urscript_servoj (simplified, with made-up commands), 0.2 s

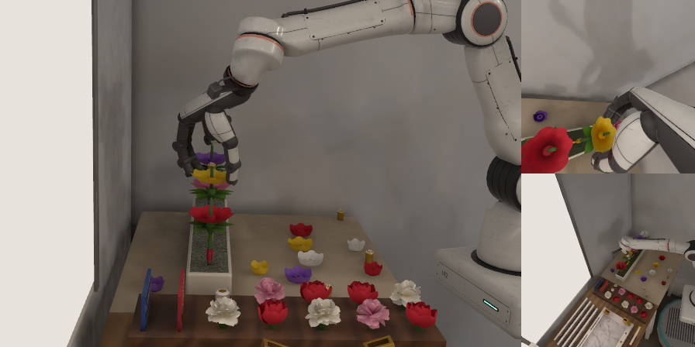R joints 3 21 83 -61 77 41, 679 -163 216, -17 -11 -98, 55 -84 0, 78, tips 21 14 177, 34 114 178, 9 113 178, -14 58 87, -31 57 79. Torso joints 430. Base. Camera 1030 1157 553, -32 -92 -24, -95 31 5
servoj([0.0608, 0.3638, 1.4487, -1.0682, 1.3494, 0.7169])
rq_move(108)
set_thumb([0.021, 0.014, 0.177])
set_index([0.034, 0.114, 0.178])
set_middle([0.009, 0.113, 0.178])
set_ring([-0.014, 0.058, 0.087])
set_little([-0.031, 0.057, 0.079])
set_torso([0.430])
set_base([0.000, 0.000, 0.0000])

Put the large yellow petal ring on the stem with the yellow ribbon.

servoj([0.0611, 0.3666, 1.4663, -1.0670, 1.3284, 0.7398])
rq_move(137)
set_thumb([0.021, 0.018, 0.176])
set_index([0.033, 0.112, 0.178])
set_middle([0.009, 0.112, 0.178])
set_ring([-0.015, 0.058, 0.086])
set_little([-0.030, 0.057, 0.078])
